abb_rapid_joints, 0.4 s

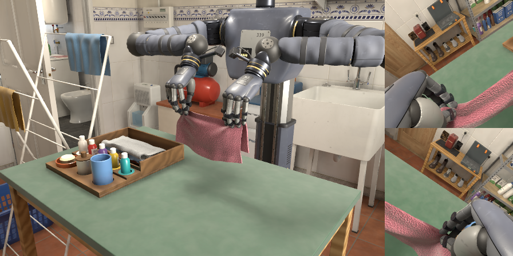R joints 82 29 -87 119 45 -84 91, 497 -14 240, 3 13 -99, 100 3 3, 0, tips 16 43 123, 23 55 126, 4 55 126, -13 47 122, -28 49 109. L joints 82 56 -87 126 50 -70 76, 502 157 238, 2 -13 -99, -100 6 -3, 0, tips 14 -43 123, 21 -55 126, 2 -56 126, -13 -48 122, -27 -49 109. Torso joints 808. Base. Camera 1237 634 507, -73 -61 -32, -64 77 -1
T_ROB_R: MoveAbsJ [82.1,29.0,-87.4,118.8,44.6,-84.4,91.3], vmax, fine, tool0;
T_ROB_R: g_MoveTo 0.0;
T_ROB_R: Set_thumb [16.1,43.0,122.8];
T_ROB_R: Set_index [23.4,55.3,126.5];
T_ROB_R: Set_middle [3.9,55.1,125.6];
T_ROB_R: Set_ring [-12.7,47.3,121.8];
T_ROB_R: Set_little [-27.6,49.1,109.1];
T_ROB_L: MoveAbsJ [81.9,55.9,-86.9,126.0,49.5,-69.9,75.5], vmax, fine, tool0;
T_ROB_L: g_MoveTo 0.0;
T_ROB_L: Set_thumb [13.7,-42.8,122.7];
T_ROB_L: Set_index [21.3,-55.1,126.2];
T_ROB_L: Set_middle [2.5,-55.5,126.4];
T_ROB_L: Set_ring [-12.9,-47.5,121.9];
T_ROB_L: Set_little [-27.4,-48.5,109.4];
Set_torso [807.8];
Set_base [0.0,0.0,0.0];

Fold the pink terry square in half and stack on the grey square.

T_ROB_R: MoveAbsJ [81.7,40.8,-87.1,129.1,45.6,-83.2,89.1], vmax, fine, tool0;
T_ROB_R: Set_thumb [19.8,74.8,104.8];
T_ROB_R: Set_index [18.8,31.5,115.2];
T_ROB_R: Set_middle [4.6,43.3,120.1];
T_ROB_R: Set_little [-27.5,49.1,109.1];
T_ROB_L: MoveAbsJ [81.7,46.1,-87.1,129.6,46.6,-79.1,84.6], vmax, fine, tool0;
T_ROB_L: Set_thumb [20.0,-74.1,105.3];
T_ROB_L: Set_index [19.3,-32.5,115.1];
T_ROB_L: Set_middle [4.3,-43.1,120.3];
T_ROB_L: Set_ring [-12.7,-47.8,121.5];
T_ROB_L: Set_little [-27.3,-48.5,109.4];
Set_torso [806.7];
